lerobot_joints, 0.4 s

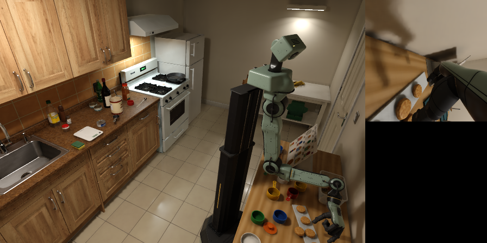R joints -19 4 96 -47 -91 30, 527 -17 954, -25 -47 -85, 88 -47 0, 66, tips 20 -1 149, 20 114 150, 8 53 90, -13 48 80. Torso joints 821. Base. Camera 641 -1076 2085, -68 52 -52, 61 80 1
{"j1.pos": -19.0, "j2.pos": 4.3, "j3.pos": 96.3, "j4.pos": -46.8, "j5.pos": -91.5, "j6.pos": 30.5, "grip.pos": 57, "thumb_x.pos": 19.8, "thumb_y.pos": -1.5, "thumb_z.pos": 148.9, "index_x.pos": 19.5, "index_y.pos": 113.6, "index_z.pos": 149.7, "middle_x.pos": 7.8, "middle_y.pos": 52.6, "middle_z.pos": 89.7, "ring_x.pos": -13.4, "ring_y.pos": 48.4, "ring_z.pos": 79.9, "t1.pos": 821.2, "forward.pos": 0.0, "left.pos": 0.0, "turn_left.pos": 0.0}

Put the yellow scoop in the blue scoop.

{"j1.pos": -19.1, "j2.pos": 3.9, "j3.pos": 96.9, "j4.pos": -46.8, "j5.pos": -91.6, "j6.pos": 30.5, "grip.pos": 57, "thumb_x.pos": 19.9, "thumb_y.pos": -0.7, "thumb_z.pos": 149.0, "index_x.pos": 19.5, "index_y.pos": 113.2, "index_z.pos": 149.7, "middle_x.pos": 7.9, "middle_y.pos": 52.1, "middle_z.pos": 89.1, "ring_x.pos": -13.4, "ring_y.pos": 48.4, "ring_z.pos": 80.0, "t1.pos": 821.2, "forward.pos": -28.8, "left.pos": -0.4, "turn_left.pos": 1.4}
